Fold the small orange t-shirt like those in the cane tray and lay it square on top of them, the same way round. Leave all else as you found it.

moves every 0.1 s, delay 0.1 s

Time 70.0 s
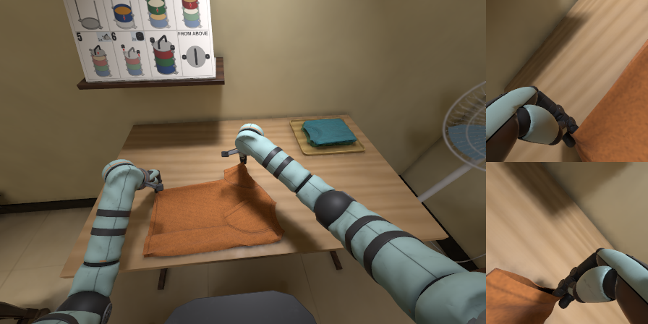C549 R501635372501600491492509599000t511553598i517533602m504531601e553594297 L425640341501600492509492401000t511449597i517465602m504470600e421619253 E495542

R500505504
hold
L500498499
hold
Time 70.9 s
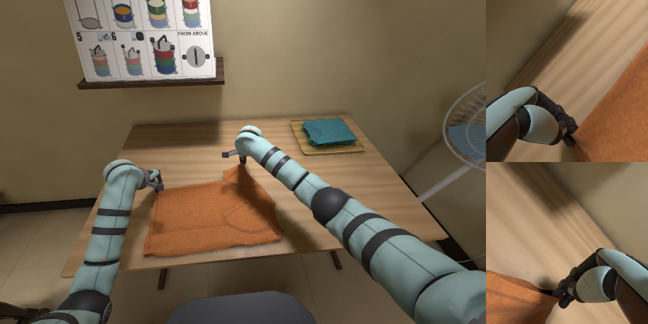C549 R501638374501600492492508599000t511553598i517533602m504531601e552593298 L425640342501600492509492401000t511449597i517465602m504470600e421619253 E495542

R501484484505500501500e515510494 L501495495506500501500
R502481481506500501500 L501495494507500501500
R502482480506500500500 L501495494508500501500
R503484480506500500500 L501496494508500501500
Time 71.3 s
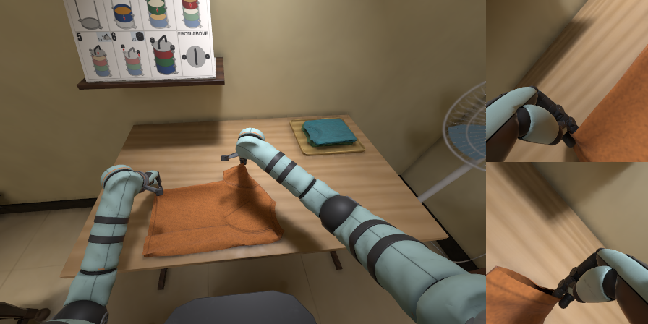C549 R501632368500600499492501600000t511553598i517533602m504531601e557597295 L425639340500600500509500400000t511449597i517465602m504470600e420620249 E495542

R502485479506500501500 L501496493507500501500
R502486478506500501500 L501496493507500500500
R503487477506500500500 L501497493508500500500
R503487476507500500500 L501497493508500501500
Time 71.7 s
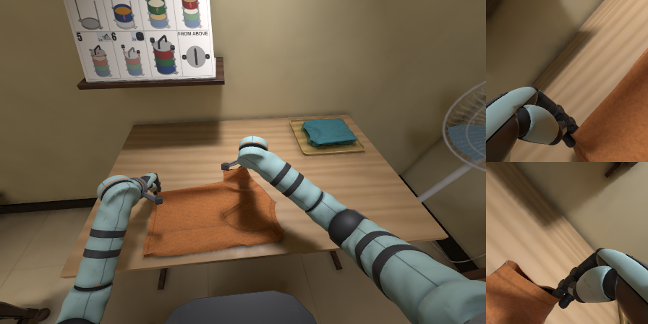C549 R502626359499600509492491599000t511553598i517533602m504531601e562603290 L426638338499599512509512401000t511449597i517465602m504470600e419622242 E495542

R503488475508500501500 L501497493508500501500
R503491475507500501500 L501497493508500501500
R503494476507500500500e511509487 L501498492507500500500
R504497476507500500500 L501499491507500500500
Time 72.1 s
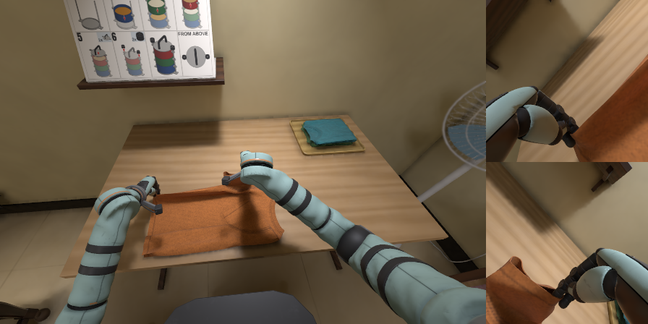C549 R503622349498598520492480598000t510553598i517533602m504531601e566609283 L426637336498597524509524403000t511449597i517465602m504470600e419623235 E495542

R504499476507500500500 L502499491507500501500
R503500475507500501500 L502499491507500501500
R503500475506500501500 L502499491507500501500
R504500476506500500500 L501499491507500500500
